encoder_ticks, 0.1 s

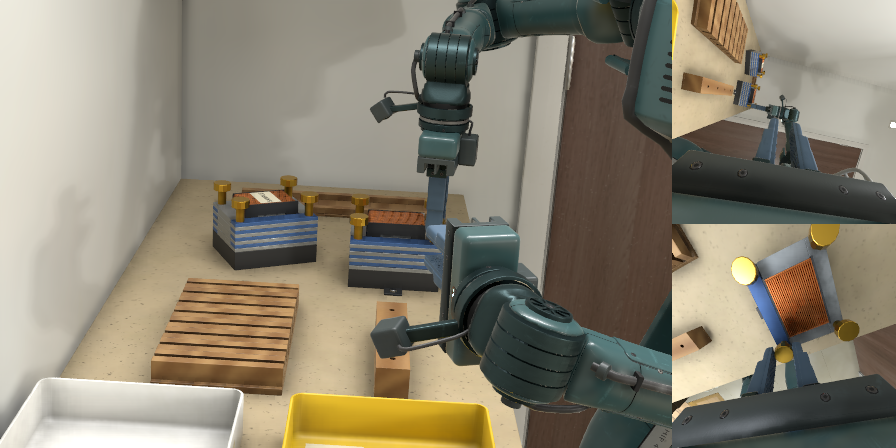R joints 63 66 -78 136 73 -88 89, 305 -231 100, 0 0 -100, -34 -94 0, 24. L joints 7 40 3 100 128 -81 17, 411 212 219, 9 -100 1, 1 1 100, 17. Torso joints 428. Base. Camera 646 1118 553, -15 -94 -32, -99 14 5
2762,2802,1159,3599,2878,1042,3062,24,2126,2498,2082,3183,3507,1129,2243,17,428,0,0,2048

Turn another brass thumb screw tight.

2742,2799,1179,3598,2875,1031,3403,16,2125,2497,2082,3183,3507,1129,2242,17,429,0,0,2048
